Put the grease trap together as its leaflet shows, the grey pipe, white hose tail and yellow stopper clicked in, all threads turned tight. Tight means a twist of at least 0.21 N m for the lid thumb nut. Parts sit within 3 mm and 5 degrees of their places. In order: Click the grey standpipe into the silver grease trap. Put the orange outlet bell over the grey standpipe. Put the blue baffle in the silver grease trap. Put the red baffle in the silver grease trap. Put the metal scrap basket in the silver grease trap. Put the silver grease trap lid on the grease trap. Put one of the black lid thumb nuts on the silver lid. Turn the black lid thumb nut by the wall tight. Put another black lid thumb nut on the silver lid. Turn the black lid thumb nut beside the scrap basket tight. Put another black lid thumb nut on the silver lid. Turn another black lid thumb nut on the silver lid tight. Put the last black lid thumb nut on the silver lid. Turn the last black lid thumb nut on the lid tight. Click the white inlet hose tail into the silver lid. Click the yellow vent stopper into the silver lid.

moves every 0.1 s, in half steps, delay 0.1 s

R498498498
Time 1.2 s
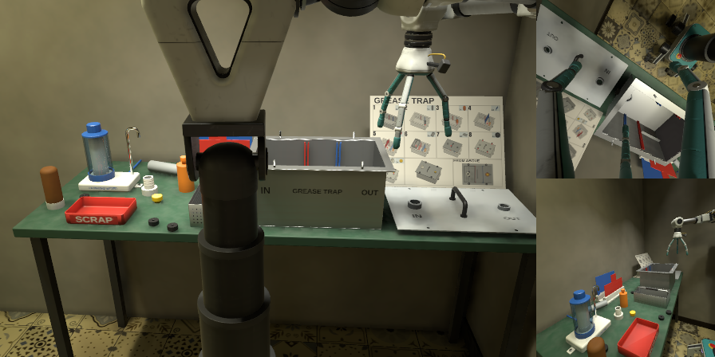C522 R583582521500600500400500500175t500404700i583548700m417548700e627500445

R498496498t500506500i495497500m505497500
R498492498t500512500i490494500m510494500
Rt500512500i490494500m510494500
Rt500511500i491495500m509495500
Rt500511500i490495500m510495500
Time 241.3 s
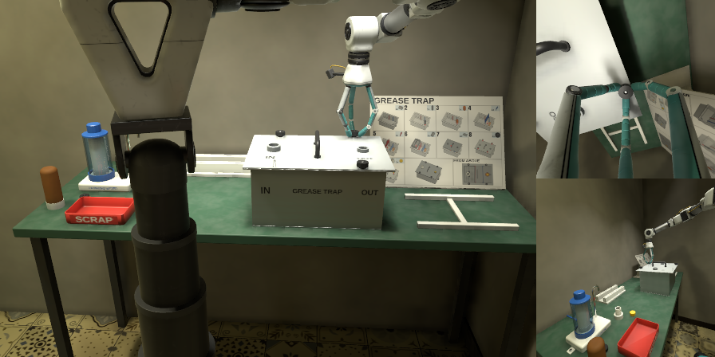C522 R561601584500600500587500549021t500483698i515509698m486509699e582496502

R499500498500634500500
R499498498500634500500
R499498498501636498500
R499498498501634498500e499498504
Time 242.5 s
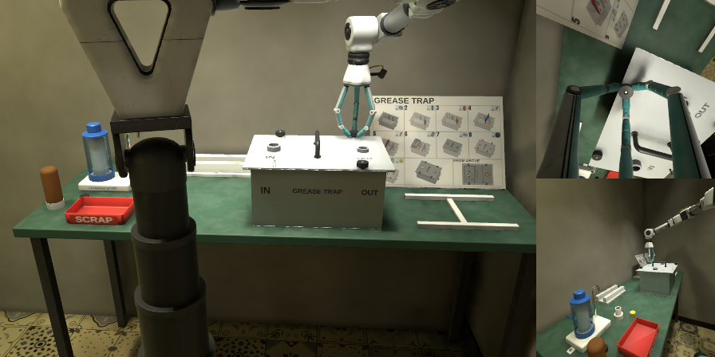C522 R561601584500600500469500405021t500483698i515509698m486510699e582496503

R499498496500634500500
R499498498500634500500
R499498498500634500500
R497498497500634500500
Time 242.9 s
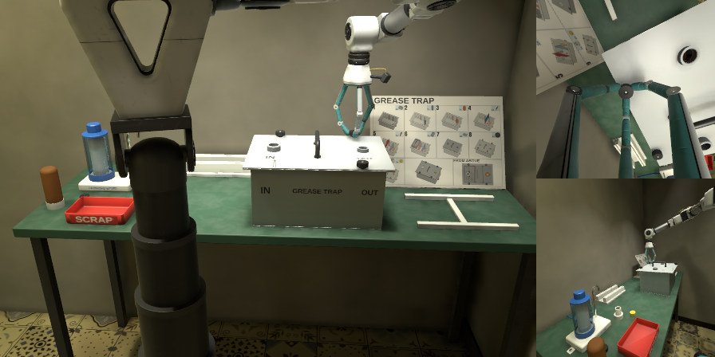C522 R561601584500600500410500456021t500483698i515509698m486509699e582496502

R497498497500634500500
R497498497500634500500
R497498497500634500500
R497498497500634500500
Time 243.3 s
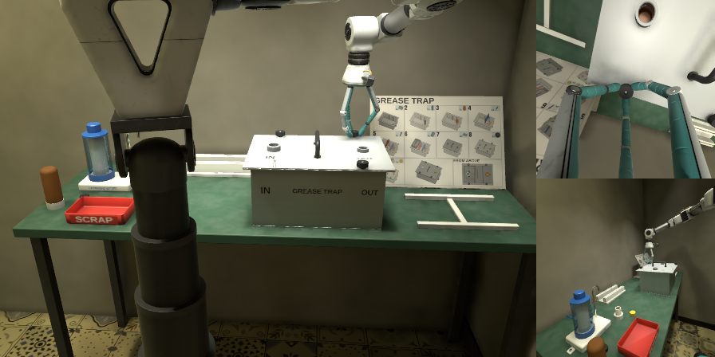C522 R561601584500600500406500534021t500483698i515509698m486509699e582497502

R497498497500628500500t500511497i484493495m515490494
R497498497500590500500t500504499i495497498m505497498
R499498498500548500500t500499500i501500500m500501500
Rt500499500i501501500m499501500
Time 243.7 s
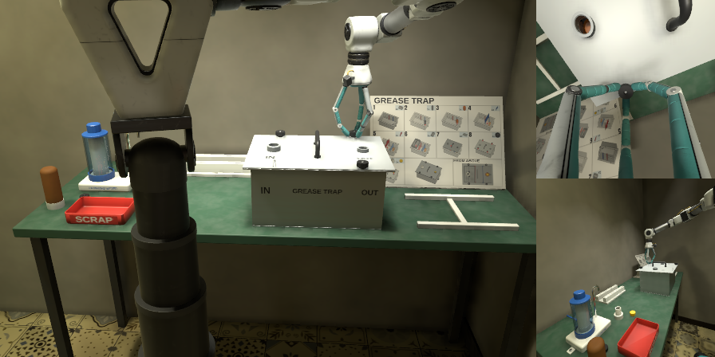C522 R561601584500600500453500588022t500483698i515509698m485509699e582497502

R499498498500498500500t500498500i501501500m499501500
R497498497500456500500i501501500m498501500
R497498497500410500500t500499500
R497498497500376500500
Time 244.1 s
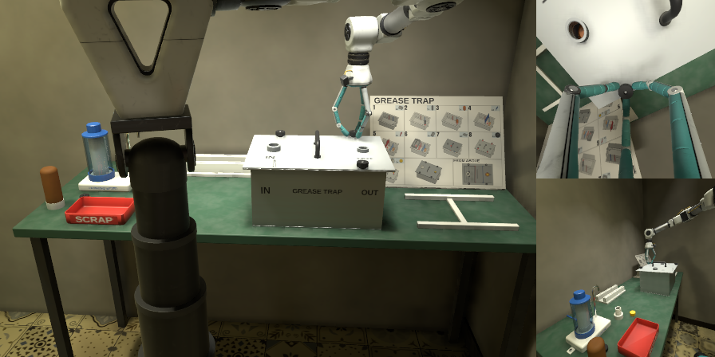C522 R561601584500600500453500589027t500480698i517510699m484511699e582497502

R499496498500366500500
R499496498500362500500
R499496498500362500500m499500500
R499496498500362500500
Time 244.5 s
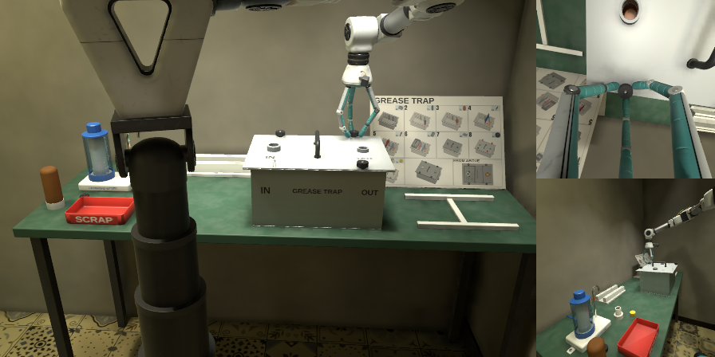C522 R561601584500600500405500532028t500480698i518511699m483512699e582498502

R499496498500362500500t500499500i501500500m498500500
R499496498500362500500t500498500i501501500
R497496497500362500500t500498501i502501501
R497496497500362500500t500498501
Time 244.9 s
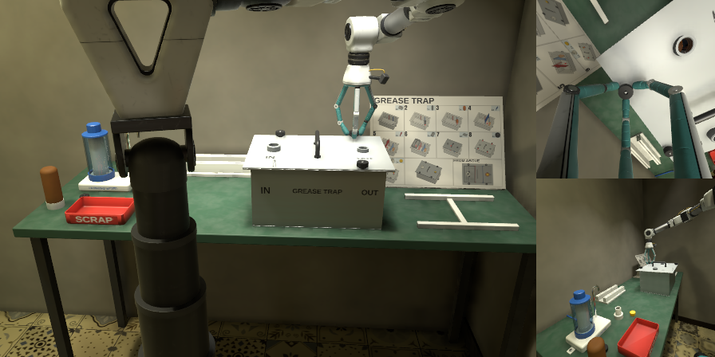C522 R561602584500600500412500452031t500479698i519511699m481511699e582498502

R497496497500362500500
R499496498500360500500m499500500
R499496498502360501500
R499496498502362501500e501492502
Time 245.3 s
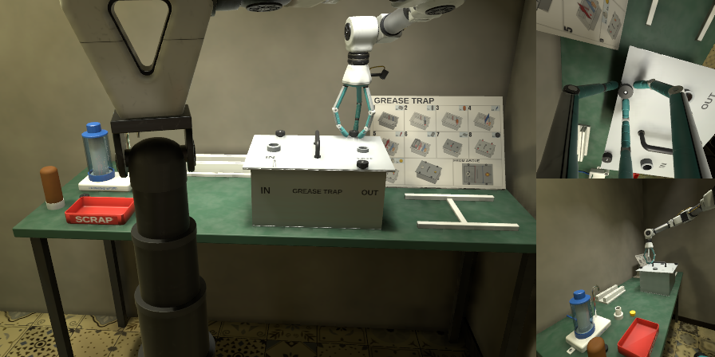C522 R561601584500600499475499403033t500477699i520512700m480512699e582499502

R499496496502362501500
R499496498500362500500
R499496498501362498500
R499498498500362500500
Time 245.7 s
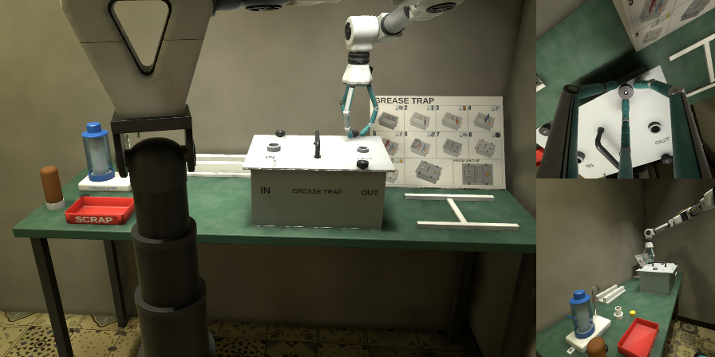C522 R561601584500600500555500416034t500477699i520512700m480512699e583498502

R497496497500362500500
R497496495500362500500
R497496497500360500500
R499496498500360500500
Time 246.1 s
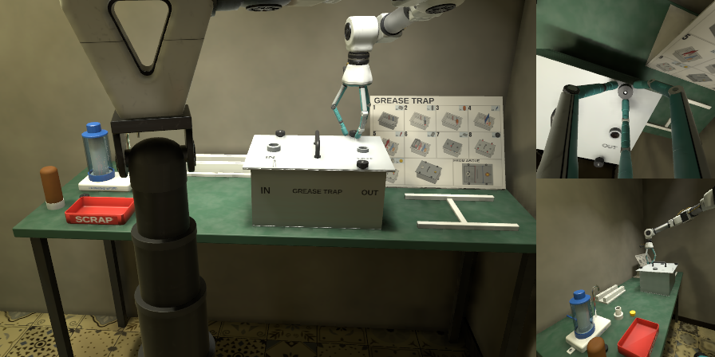C522 R561601584500600500599500483034t500477699i520512700m480512699e582498502

R499496498500362500500
R499496498500362500500
R499496498500362500500
R499496498500362500500
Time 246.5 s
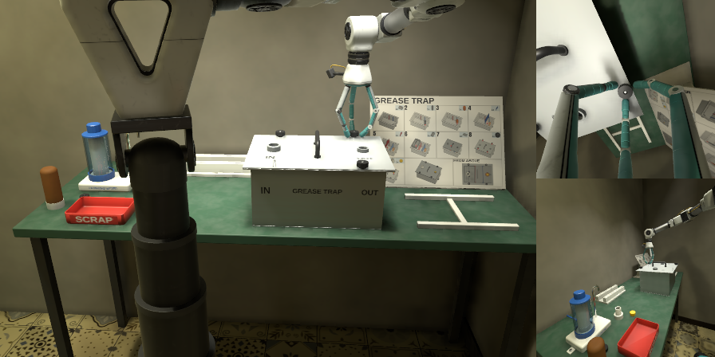C522 R561601584500600500579500561034t500477699i520512700m480512699e583498502

R499496498500368500500t500503500i497498500m502499500
R497498497500406500500t500505500i495497500m507496500
R497498497500450500500t500505500m508496500
Rt500505500i495497500m504498500
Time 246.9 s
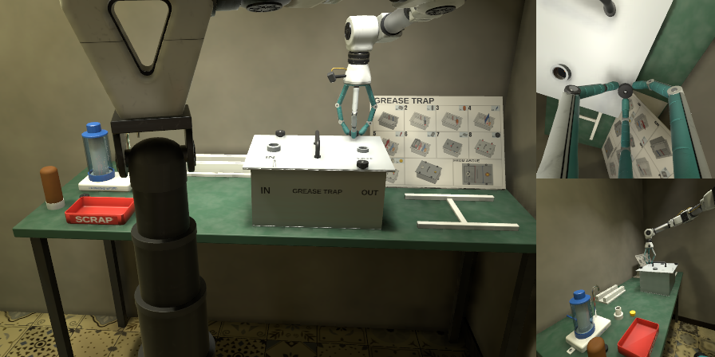C522 R561601584500600500515500599028t500480699i518510700m482510699e583499502

Rt500503499i496498499
Rt500509497i489493496m511494496
Rt500512496i485491494m516491494
R499496498i486491494
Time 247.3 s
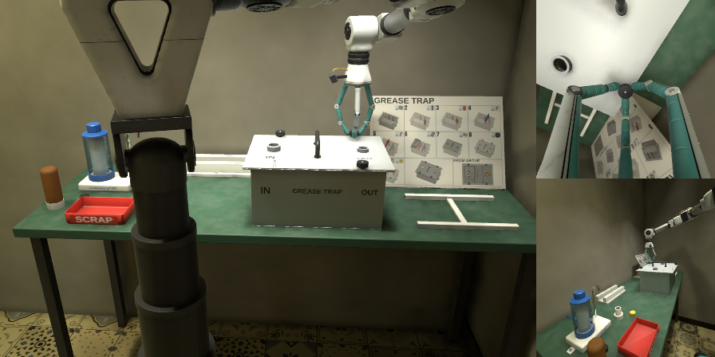C522 R561601584500600500508500600023t500482699i515509700m484509700e583499502

hold
hold
hold
R499494498
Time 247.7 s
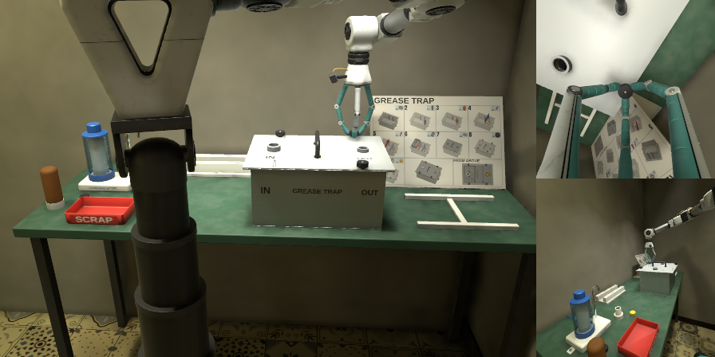C522 R561601584500600500508500600022t500482699i515509699m485508699e583499502

hold
hold
R499494498500546500500
R499494498500592500500
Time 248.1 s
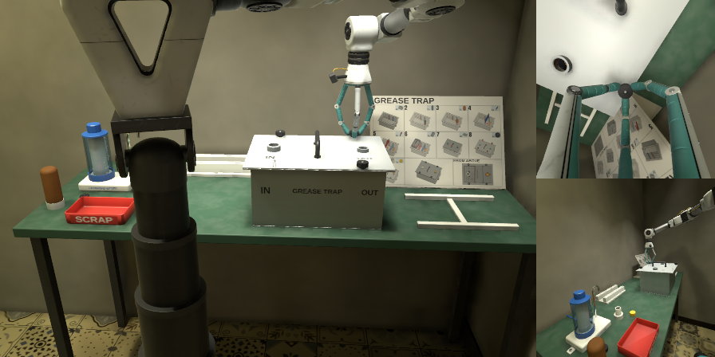C522 R561601584500600500508500600022t500482699i515509699m485508699e583499502

R499496498500626500500
R497494497500636500500
R497494497500638500500i485493495m513491495
R497494497501638498500
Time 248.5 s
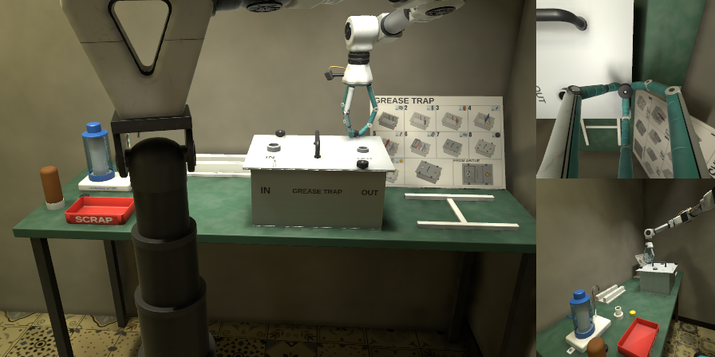C522 R561601584500600500572500569022t500482699i516508699m485509699e583499502

R497496497501638498500i484493494m515490494
R497496497501638498500i485493495m514491495
R499494498502640501500
R499494498502640501500i485492494m515490494
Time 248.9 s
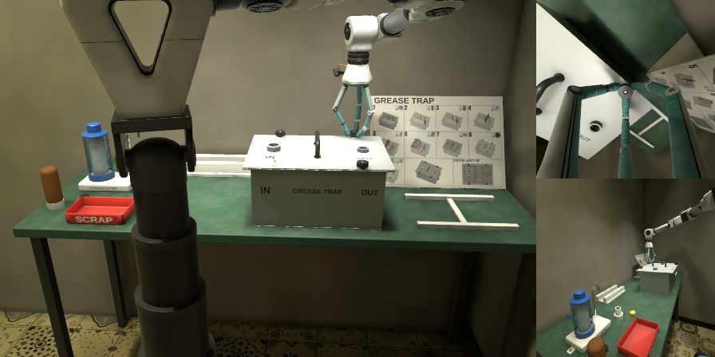C522 R561601584500600500600500494022t500482699i515509699m485509699e583500501

R499494498502640501500i486492495m514491494e501494502
R499496498500638500500i485492494m516491493
R499496498500638500500i486493495m515491494
R499496498500638500500
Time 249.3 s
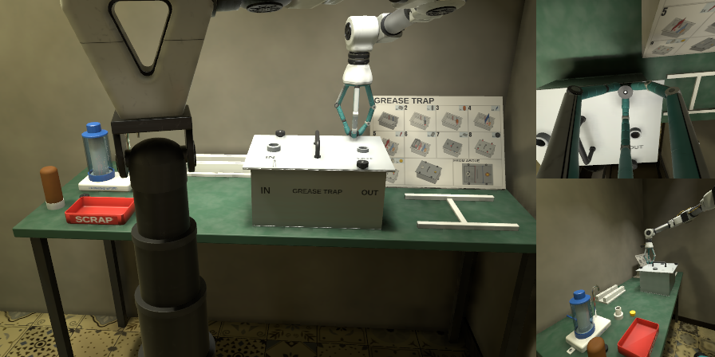C522 R561601584500600500571500429022t500482699i515509699m485509699e583499501

R499494498500638500500t500510497
R499494498500638500500
R499494498500640500500
R499496498501640498500
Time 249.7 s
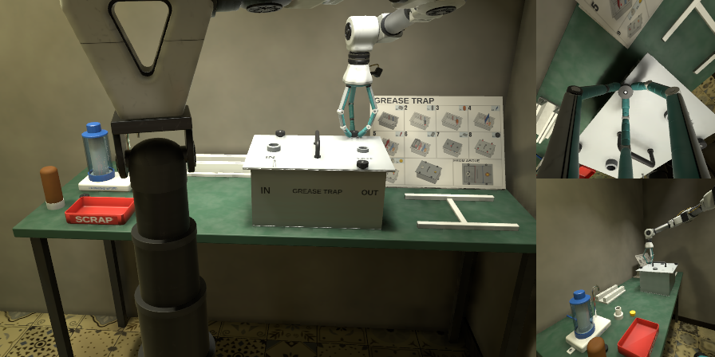C522 R561601584500600500496500400022t500482699i515509699m485509699e583499501

R499496498501640498500t500512496i484491494m516489493
R499496498500638500500t500514495i482490493m519488492
R499494498500638500500t500515495i479489492m521487491
R499494498500638500500
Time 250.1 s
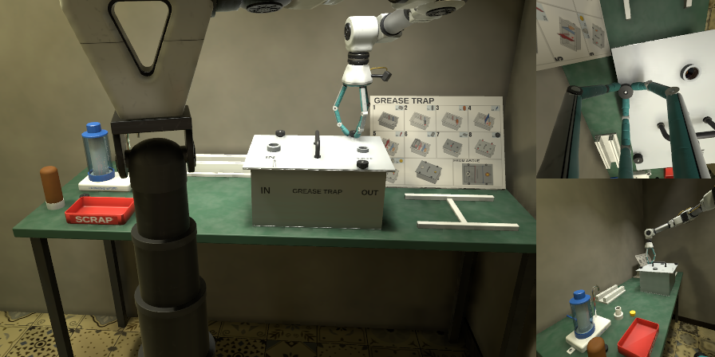C522 R561601584500600500418500443022t500483699i515509699m485509699e583499501

R497494497500638500500t500509497i486492494m514490494e498496506
R497494497500640500500t500510497i485491494m515489494
R499494498500640500500t500509497i485492494m514490494
R499496498500638500500t500511497i484492494m515490494
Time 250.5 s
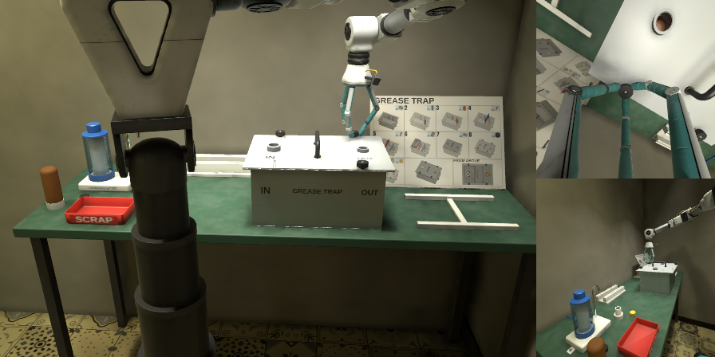C522 R561601584500600500401500512022t500483699i515509699m485509699e583499501

R499496498500638500500
R499494498500630500500t500509497i487494495m512492495
R499494498500594500500t500503499i496498499m504497499
R499494498500550500500t500499500i501500500m499500500
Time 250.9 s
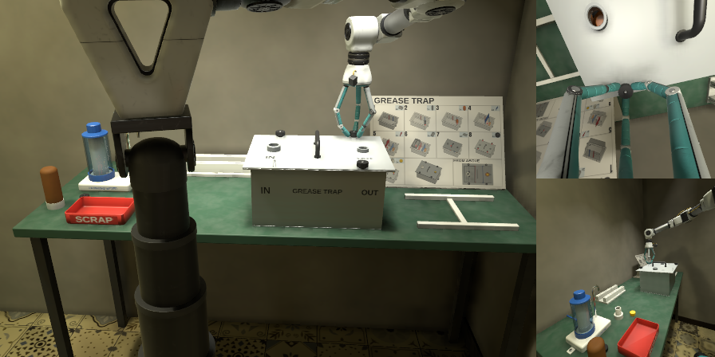C522 R561601584500600500441500580022t500482699i515509699m485509699e583499502

Rt500499500i501501500m499501500
R497496497500498500500t500499500i501501500m498501500
R497496497500456500500t500498500i501502500m498501500
R497498497500410500500t500497500i502502500m497501500
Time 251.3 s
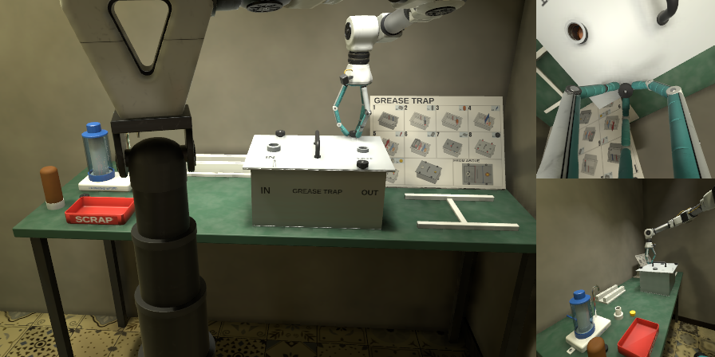C522 R561601584500600500459500591027t500480699i518510700m484510699e583499502

R499498496500376500500m498501500
R499498496500364500500t500499500m498501500
R499496496500362500500
R497496497500362500500i501500500e499496504
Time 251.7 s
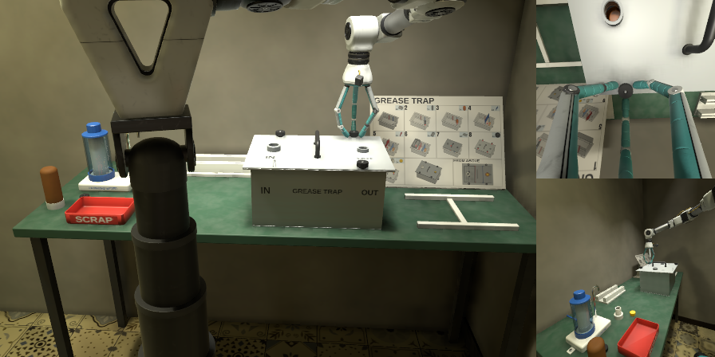C522 R561601584500600500409500542032t500477699i520512700m480511700e583499501

R497496497500362500500
R496496499502362501500t500499500
R499498498502362501500
R499498498502362501500
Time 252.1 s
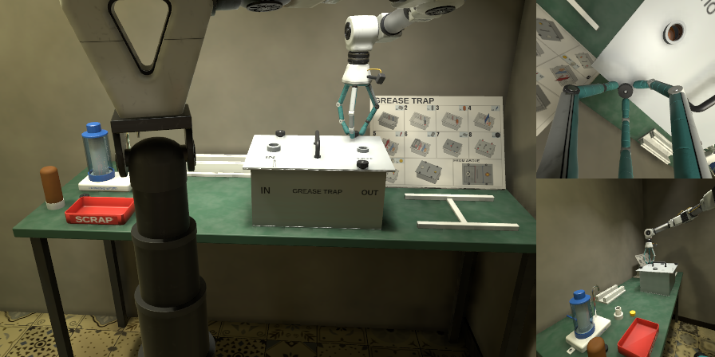C522 R561601584500600500404500472033t500477699i520512700m480512700e583499502

R499496496501362498500
R499496498501362498500
R497496497501362498500
R497496497500362500500
